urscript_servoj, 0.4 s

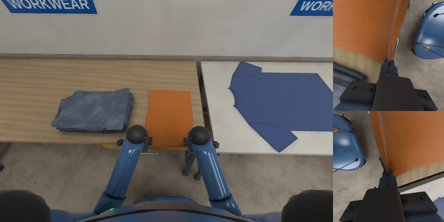R joints -19 -8 123 -5 -102 -71, 405 -122 851, 23 0 -97, 97 -2 23, 5. L joints -21 -7 122 -5 -102 -72, 411 110 851, 24 0 -97, -97 2 -24, 5. Torso joints 670. Base. Head 0 55. Camera 102 0 1585, 57 0 -82, 0 -100 0
servoj([-0.3323, -0.1443, 2.1438, -0.0810, -1.7771, -1.2402]) # right
rq_move(241) # right
servoj([-0.3635, -0.1203, 2.1207, -0.0839, -1.7763, -1.2551]) # left
rq_move(240) # left
set_torso([0.670])
set_base([0.000, 0.000, 0.0000])
set_head([0.0000, 0.9582])

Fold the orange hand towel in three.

servoj([-0.3076, -0.0693, 2.1575, -0.0723, -1.8800, -1.2686]) # right
rq_move(240) # right
servoj([-0.3436, -0.0396, 2.1270, -0.0733, -1.8827, -1.2787]) # left
set_base([0.000, 0.000, 0.0001])
set_head([0.0020, 0.9585])
